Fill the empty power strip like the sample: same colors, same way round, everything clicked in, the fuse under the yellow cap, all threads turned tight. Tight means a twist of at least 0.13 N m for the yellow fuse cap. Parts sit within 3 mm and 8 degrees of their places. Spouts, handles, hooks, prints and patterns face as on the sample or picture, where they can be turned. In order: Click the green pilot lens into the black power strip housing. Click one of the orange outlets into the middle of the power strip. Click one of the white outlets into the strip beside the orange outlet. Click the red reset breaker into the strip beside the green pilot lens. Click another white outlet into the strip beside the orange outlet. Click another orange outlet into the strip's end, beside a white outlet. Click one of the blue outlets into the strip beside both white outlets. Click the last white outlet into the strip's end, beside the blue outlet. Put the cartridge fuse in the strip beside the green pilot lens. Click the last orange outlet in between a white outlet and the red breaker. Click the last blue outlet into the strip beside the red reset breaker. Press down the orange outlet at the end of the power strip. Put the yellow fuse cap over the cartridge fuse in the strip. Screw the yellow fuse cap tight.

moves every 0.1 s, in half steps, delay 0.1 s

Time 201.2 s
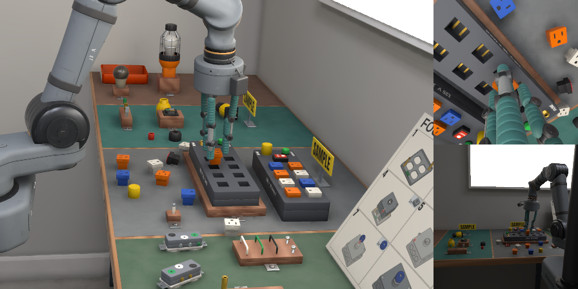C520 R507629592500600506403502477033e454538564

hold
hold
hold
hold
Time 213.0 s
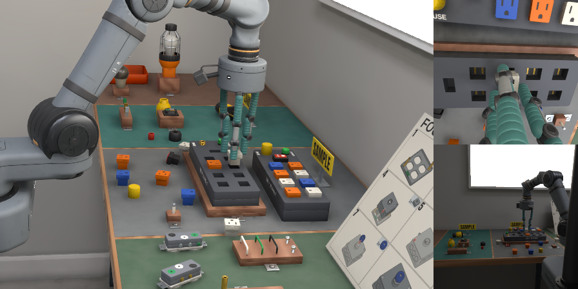C520 R518629594498600499584501446032e469545564

R500512500
R500510500
R500514500
R500516500
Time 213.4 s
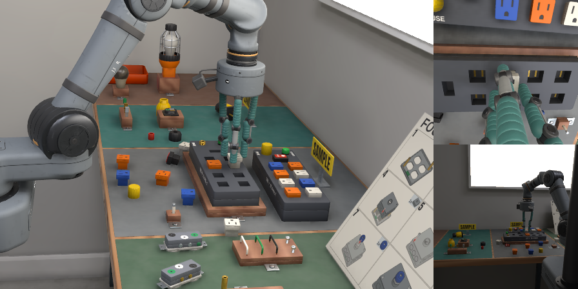C520 R518632594500600500584500445032e469545564

R500516500
R500516500
hold
R500504500
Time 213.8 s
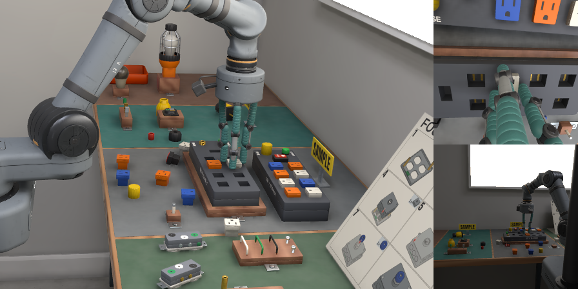C520 R518635594500600500584500445032e469545564

hold
hold
R502514501
R502526501
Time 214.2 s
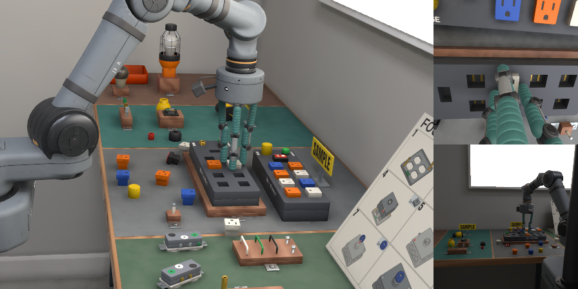C520 R518635594500600499584500445032e469545564

R502534501
R502542501
R502544501
R502542501
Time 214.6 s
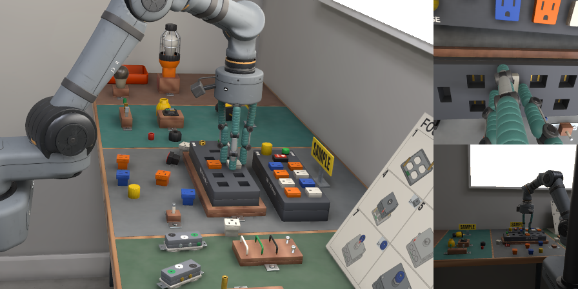C520 R518635594501600500584499445032e470545565

R502522501
R500504500
R500500500
hold
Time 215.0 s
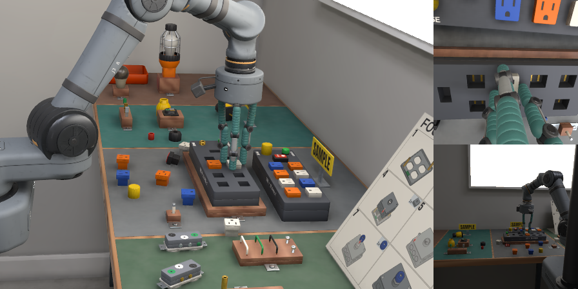C520 R518635594501600499584499445032e469545564

hold
R500500500499500502510
R500500500499500502508
hold
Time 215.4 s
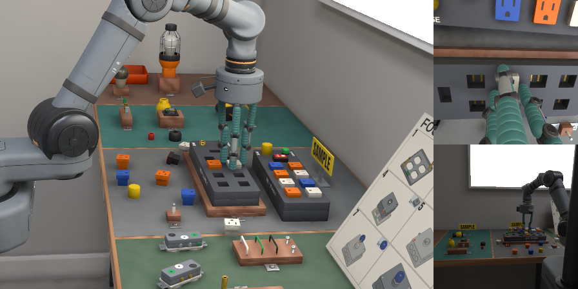C520 R518635594501600499584499445033e469545564

R500500500502500501500
hold
hold
hold
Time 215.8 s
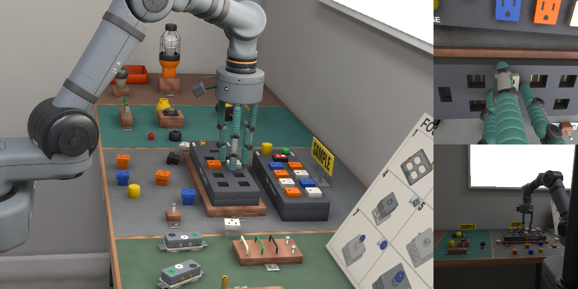C520 R518635594500600500584500445040e469545564

R500486500
R501474498
R501476498
R500486497499500502467
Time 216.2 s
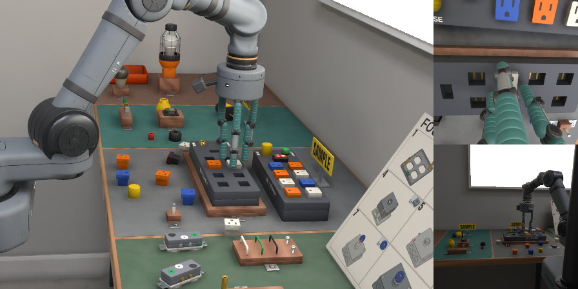C520 R518632594500600500584500445040e469545564

R501498498
R501508498
R501512498
R501512498
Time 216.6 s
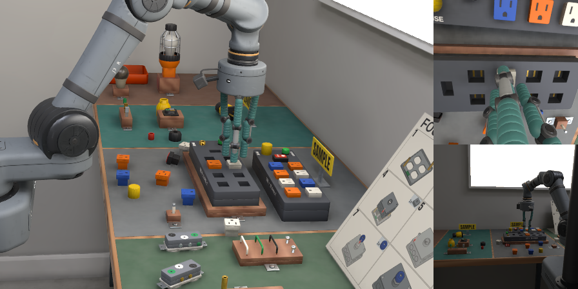C520 R518631594499600499584500445025e469545564

R500512500
R499510502
R500506500
R500504500
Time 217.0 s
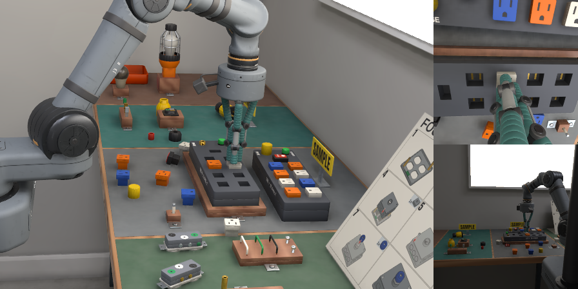C520 R518634594499600499584500445005e470545564

hold
hold
R500514500
R500524500
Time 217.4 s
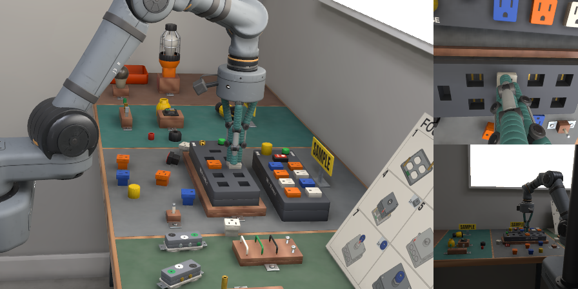C520 R518634594499600499584500445004e470545564

R500534500
R500542500
R500544500
R500542500
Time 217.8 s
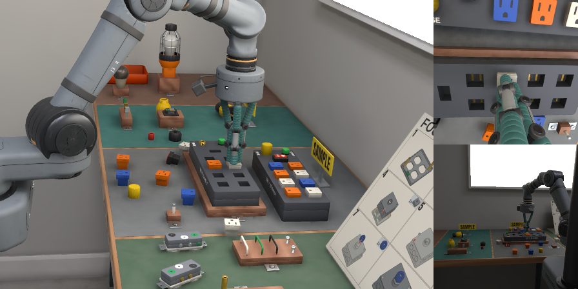C520 R518634594501600500584499445003e470545564

R500526500
R500510500
R500506500
hold
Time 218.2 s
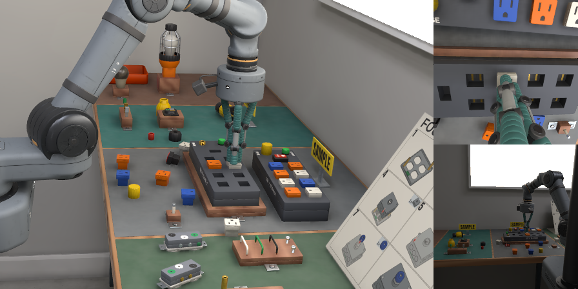C520 R518634594500600499584500445003e470546564

R500506500
hold
hold
R499498502500500500540
R496492502500498500540
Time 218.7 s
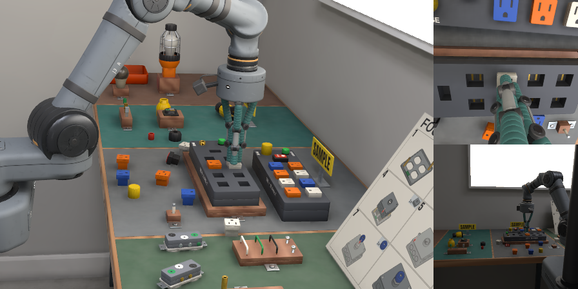C520 R518634594500600499584500445003e470546564

R485484509500494500540
R472482519501490498540
R456488534500486497537
R444496545500482497500
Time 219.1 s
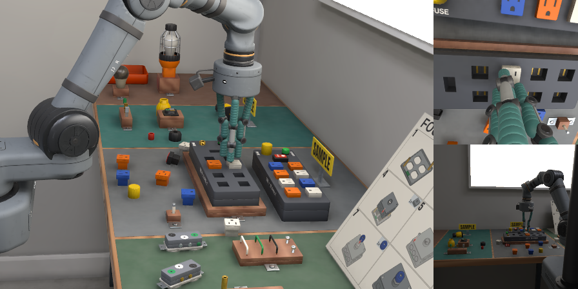C520 R515631596500600500586500449025e467544564

R432500554498476496500
R424502557498474496500
R421506558498472499500
R423512556498472499500
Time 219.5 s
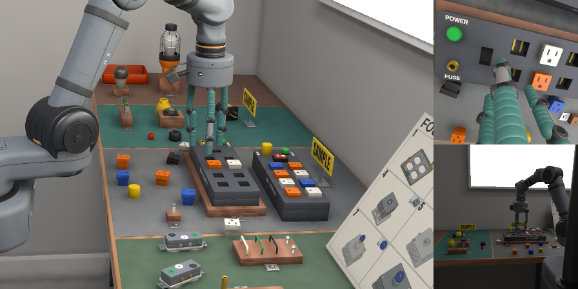C520 R501631607503600499593497464053e457541568

R425522556500474497500
R430528554500476497500
R441530545498480499500
R456528534498486499500
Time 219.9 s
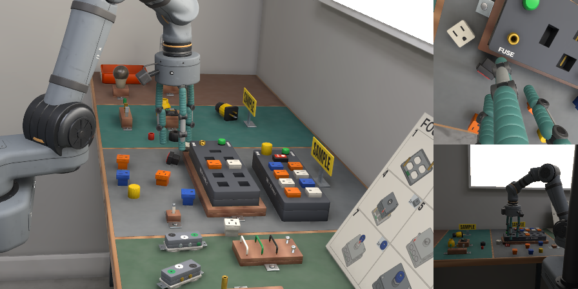C520 R484635619506600499598494483053e449540574

R474522520500492500500
R487512510500496500500
R495506503
hold
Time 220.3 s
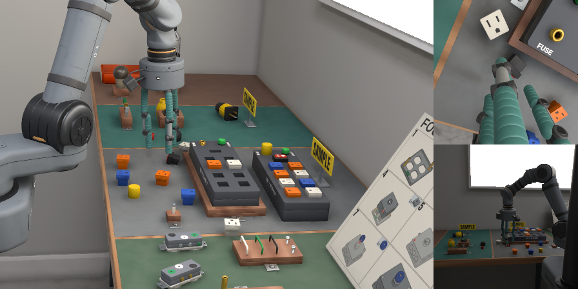C520 R478640624507600498599493491053e447540578

R500500500
hold
hold
R500500500
R502506501500498500500
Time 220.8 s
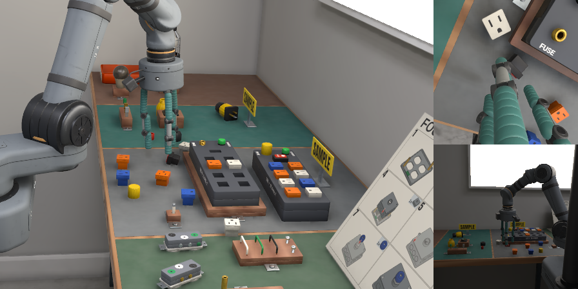C520 R478640624507600498599493491053e447541579

R503518502
R504526501
R503524500
R503520500503500500500
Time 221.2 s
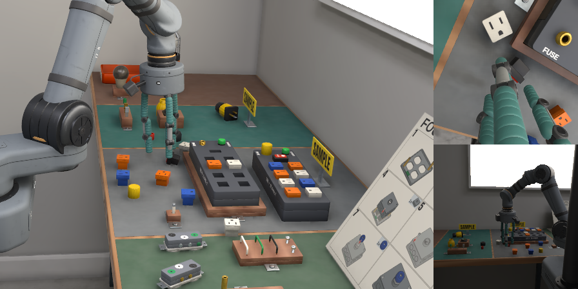C520 R478643625507600498599493492053e448541580

R502514501
R500510500
R500504500
hold
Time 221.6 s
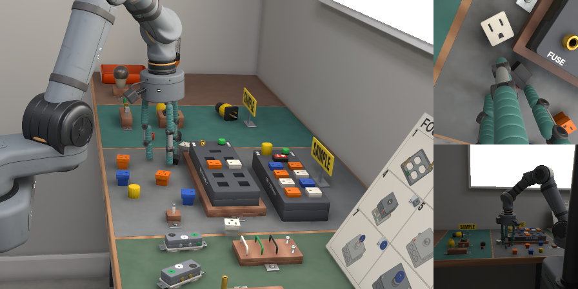C520 R478647625507600499599493492053e449542581

R500500500500500500484
R500500500
hold
hold
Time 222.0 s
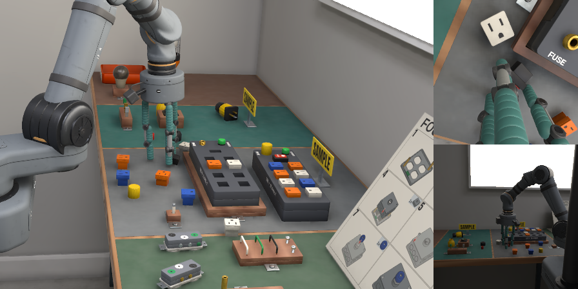C520 R478647625507600499599493492045e449542581

hold
hold
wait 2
R501486498506504502500
R504470498512510504500
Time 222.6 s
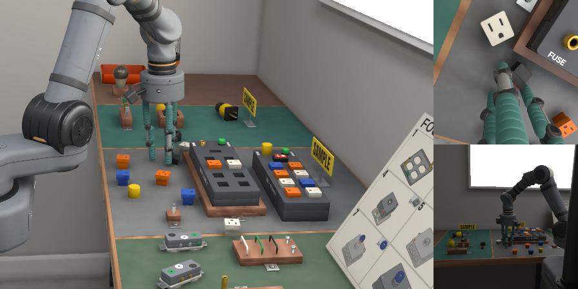C520 R478647625507600499599493492039e449542581

R507450495519518505500
R508434493524524509500
R512424491527524511500
R516428492529524512500
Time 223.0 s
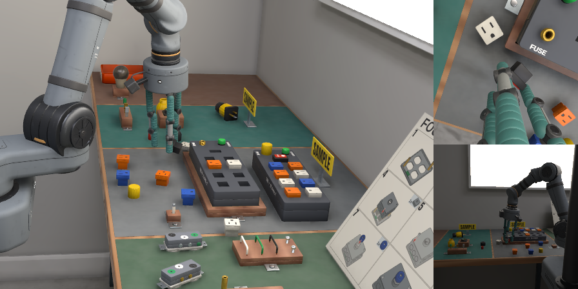C520 R480637624503599512598499479039e447538570

R519446492527524514500
R523466493526524515500
R526486493525524517500
R529498489525524517500
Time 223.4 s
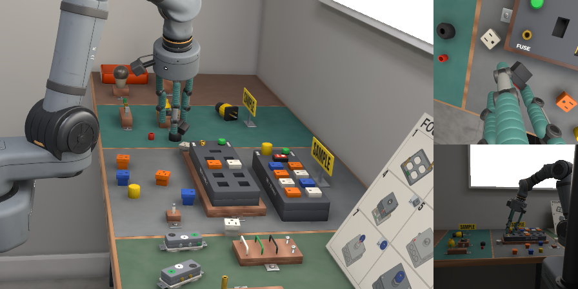C520 R484624622498595532592515462039e447536557

R529502489526524518500
R529502489525522520500
R530502491525522520500
R530502491524522521500
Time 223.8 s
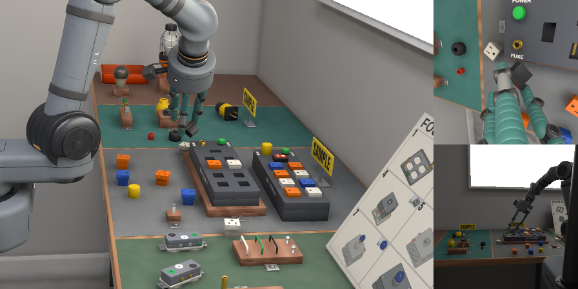C520 R490624620493586550580535452039e452536550

R530502491525520523500
R530502491524518524500
R530502491524518524500
R530500491524518524500
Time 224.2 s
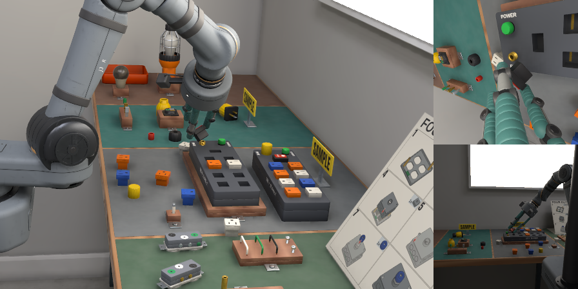C520 R496625618488574566564557449039e461539545

R529502489523518526500
R529502489523516529500
R526502493523514529500
R523504493522514527500
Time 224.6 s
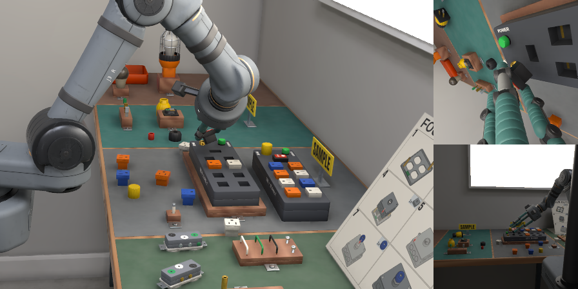C520 R503625616484558580544576453039e472544541

R518506494522512527500
R514506496522512530500
R512508497522510530500
R510510497519508528500
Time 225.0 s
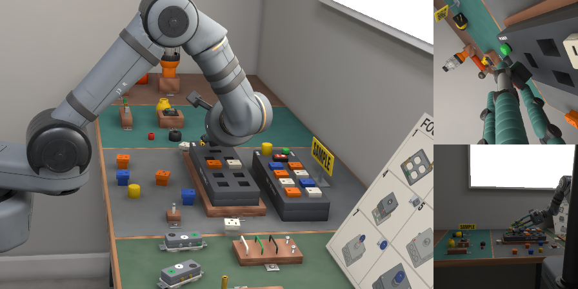C520 R507626615482540590522591464039e483551538

R507508498514506521500
R502504497509502512500
R501502498503500505500
R500500500
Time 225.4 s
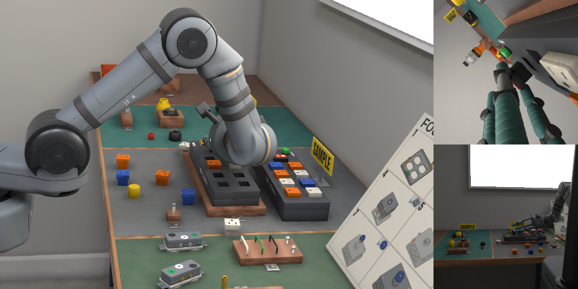C520 R508628614480527594505596474039e491559537

hold
hold
R499504502497502498500
R498508503494502498500
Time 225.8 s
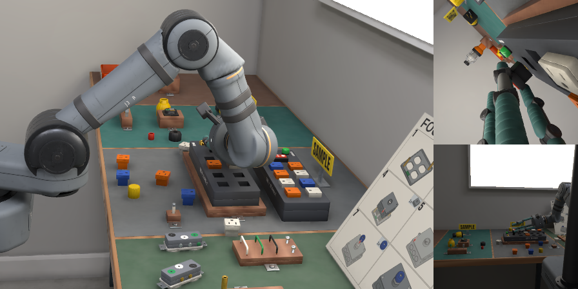C520 R508628614480526594505596474039e491559537

R498508503
R500510500
R500510500
R500508500
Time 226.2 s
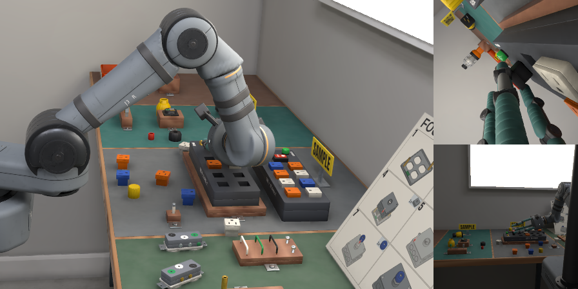C520 R508630615481529594505596472039e491559538

R498512499
R500514500
R500510500
hold
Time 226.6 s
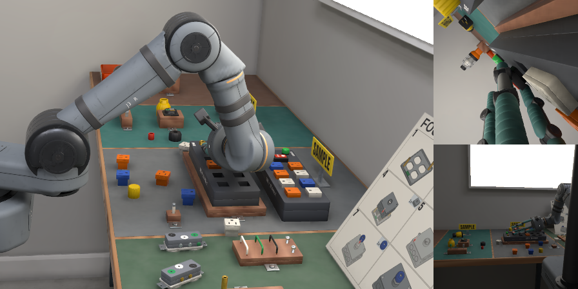C520 R508633615481529594505596472039e492560538

hold
hold
R500500500500502500506
hold
hold
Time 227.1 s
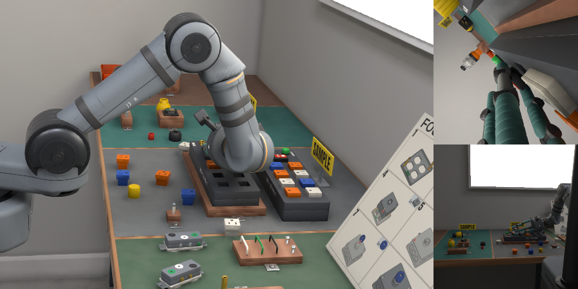C520 R508633615481529594505596472041e492560538

hold
hold
hold
R500492500492498497500
R500486500484498495500
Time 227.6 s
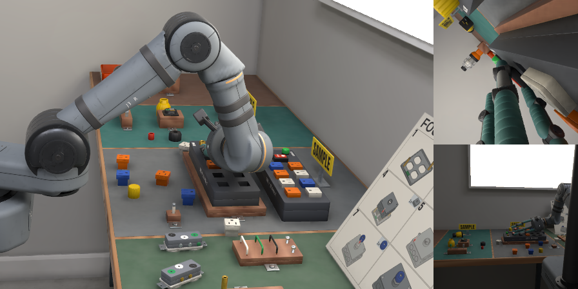C520 R508633615482529594505596472045e492560538

R499482502472498493500
R499484502466500491463
R499488502463500489500
R499492502462498490500
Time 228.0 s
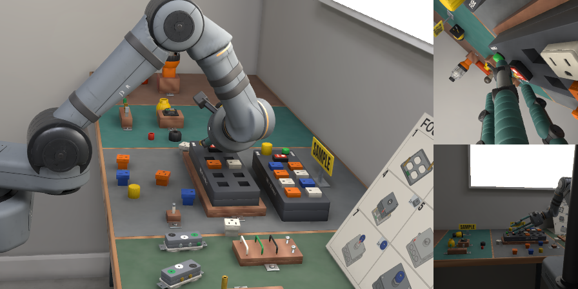C520 R508629615482546587510589455044e483551540

R500496500462498490500
R501498498462498490500
R500496500462498490500
R499496502463498492500
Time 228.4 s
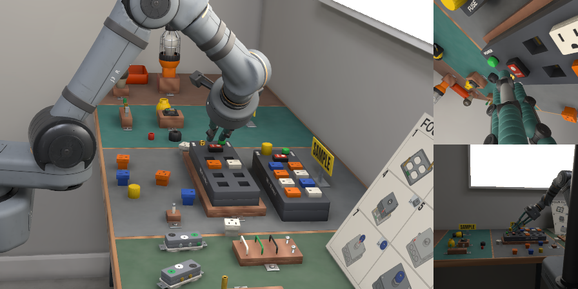C520 R508628614486570570518571432012e472544545

R499498502463498492500
R500500500462498490500
R500500500461498492500
R499502502461498492500
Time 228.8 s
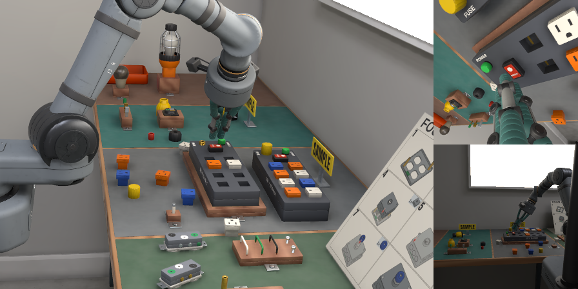C520 R508628614490588547524548416007e466542553

R500508503461498492500
R498512503461498492500
R498516503462498493500
R499516502465498493500
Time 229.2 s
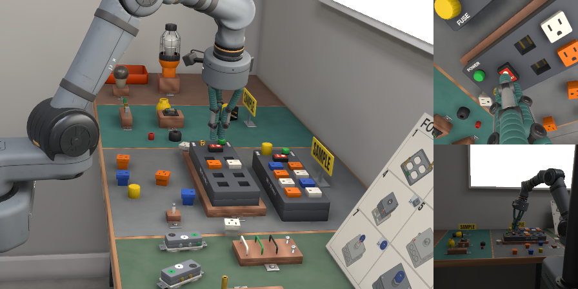C520 R508628615496598520527520406007e465543565

R499512502474498495500
R499508502484498498500
R500510500493498499500
R501514498
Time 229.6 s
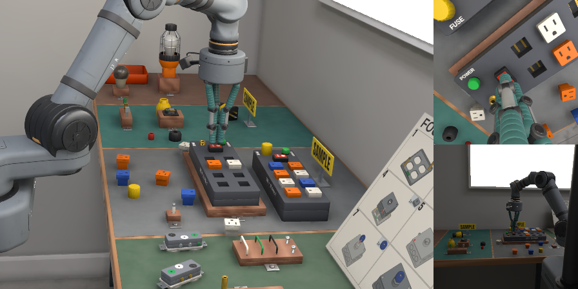C520 R508631616499600500529501404007e465547576

R498512499
R500508500
R500506500
hold
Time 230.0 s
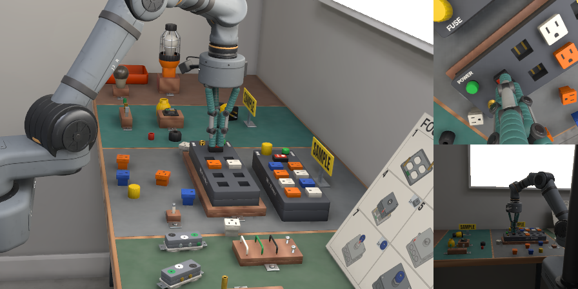C520 R508633615500600499530500405007e466547576

R500504500
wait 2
R500514500
R500524500
R500534500
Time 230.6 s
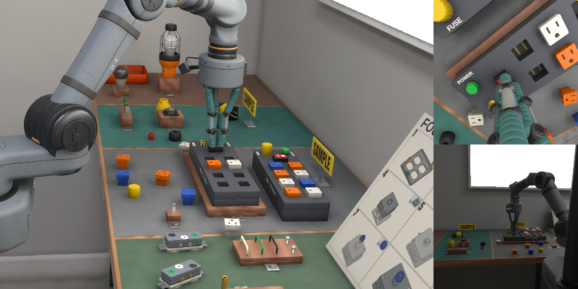C520 R508633615500600500530500405007e466547576

R500540500
R500542500
R500538500
R500524500
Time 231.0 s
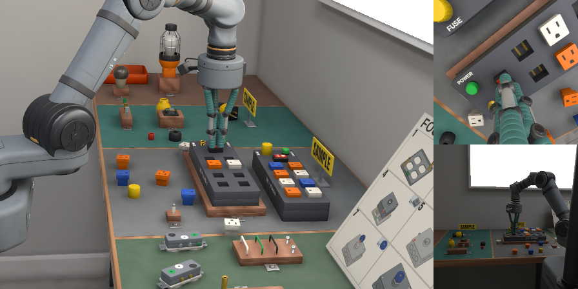C520 R508634615501600501530500405007e465547576

R500508500
R500504500
R500502500
hold
